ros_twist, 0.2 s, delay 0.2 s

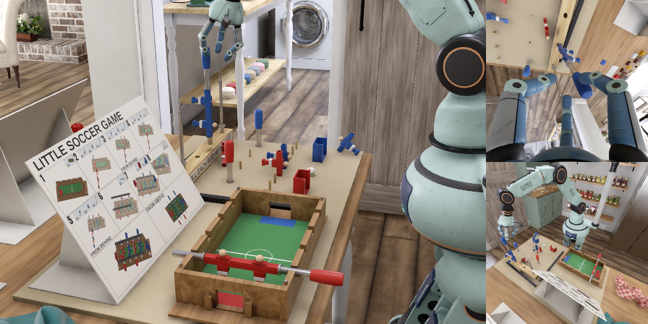R 609 -254 322, 28 -8 -96, 93 -24 29, 41, tips 0 -28 146, 26 15 146, -24 14 146. Base. Camera 125 1243 661, 25 -89 -39, -96 -26 -2

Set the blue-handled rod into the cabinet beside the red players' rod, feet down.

twist: {linear: {x: -0.045, y: 0.000, z: -0.062}, angular: {x: -0.07, y: -0.53, z: -0.61}}
gripper: {position: 0.042}
thumb: {thumb_x: 0.000, thumb_y: -0.001, thumb_z: 0.005}
index: {index_x: 0.000, index_y: 0.000, index_z: 0.000}
middle: {middle_x: 0.000, middle_y: 0.000, middle_z: 0.000}
cmd_vel: {linear: {x: 0.000, y: 0.000}, angular: {z: 0.00}}
